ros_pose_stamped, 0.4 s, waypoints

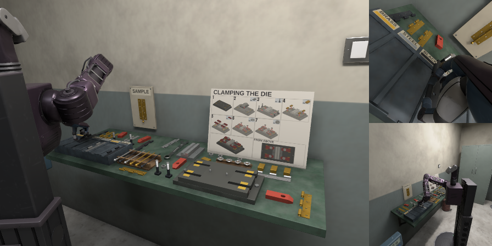R 427 3 80, 0 0 -100, 87 -48 0, 11, tips 14 22 91, 17 54 93, 5 38 53, -8 36 47, -18 35 43. Base. Camera -653 -511 469, 96 1 -29, -1 -100 -5
pose: {position: {x: 0.4267, y: 0.0033, z: 0.0799}, orientation: {x: 0.862, y: 0.508, z: 0.000, w: 0.001}}
gripper: {position: 0.0109}
thumb: {thumb_x: 0.0135, thumb_y: 0.0225, thumb_z: 0.0910}
index: {index_x: 0.0167, index_y: 0.0541, index_z: 0.0928}
middle: {middle_x: 0.0051, middle_y: 0.0378, middle_z: 0.0528}
ring: {ring_x: -0.0082, ring_y: 0.0359, ring_z: 0.0466}
little: {little_x: -0.0184, little_y: 0.0349, little_z: 0.0429}
base: {forward: 0.0000, left: 0.0000, turn_left: 0.000}

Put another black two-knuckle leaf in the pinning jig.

pose: {position: {x: 0.4278, y: 0.0039, z: 0.0751}, orientation: {x: 0.861, y: 0.509, z: 0.001, w: 0.000}}
gripper: {position: 0.0000}
thumb: {thumb_x: 0.0155, thumb_y: 0.0335, thumb_z: 0.0860}
index: {index_x: 0.0174, index_y: 0.0411, index_z: 0.0856}
ring: {ring_x: -0.0084, ring_y: 0.0352, ring_z: 0.0470}
little: {little_x: -0.0179, little_y: 0.0341, little_z: 0.0436}
base: {forward: -0.0002, left: -0.0002, turn_left: 0.000}
